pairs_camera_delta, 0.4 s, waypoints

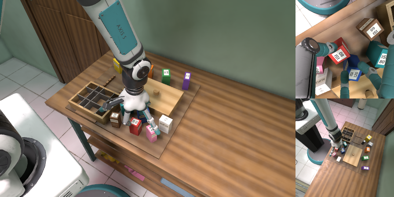R -56 65 715, -9 64 76, 38 -69 62, 54, tips 0 -35 146, 113 -36 129, 21 29 147, -20 28 146, -113 -36 129. Base. Camera 685, -1 -67 -75

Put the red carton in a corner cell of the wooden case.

position x=+8 y=+5 z=-3 rotation rx=+0.2 ry=+2.2 rz=+2.1 thumb thumb_x=+0 thumb_y=+0 thumb_z=+0 index index_x=-1 index_y=+0 index_z=+1 middle middle_x=+0 middle_y=+0 middle_z=+0 ring ring_x=+0 ring_y=+0 ring_z=+0 little little_x=+1 little_y=+0 little_z=+1 | base forward=+0 left=+0 turn_left=+0.0
